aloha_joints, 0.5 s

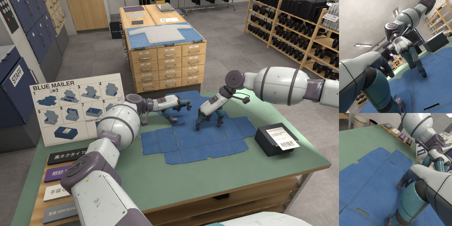R joints 92 34 -84 76 106 -58 -59, 774 -65 842, 0 0 -100, 1 100 0, 55, tips 22 6 154, 21 110 154, 8 54 92. L joints 80 27 -63 52 139 -61 -94, 860 42 869, 9 -61 -79, -7 78 -62, 41, tips 22 -15 146, 22 -100 146, 8 -54 93. Torso joints 480. Base. Camera 89 253 1535, 76 -14 -64, -21 -98 -3
[1.399, 0.464, -1.099, 0.912, 2.421, -1.060, -1.646, 0.35, 0.022, -0.015, 0.146, 0.022, -0.100, 0.146, 0.008, -0.054, 0.093, 1.612, 0.589, -1.462, 1.321, 1.854, -1.010, -1.030, 0.46, 0.022, 0.006, 0.154, 0.021, 0.110, 0.154, 0.008, 0.054, 0.092, 0.480, 0.000, 0.000, 0.000]

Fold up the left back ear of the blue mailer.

[1.514, 0.543, -1.253, 1.048, 2.279, -1.021, -1.451, 0.57, 0.023, 0.003, 0.153, 0.022, -0.118, 0.155, 0.008, -0.054, 0.092, 1.603, 0.644, -1.417, 1.319, 1.905, -1.054, -1.094, 0.01, 0.024, 0.043, 0.148, 0.025, 0.074, 0.151, 0.009, 0.054, 0.085, 0.481, 0.000, 0.000, 0.000]
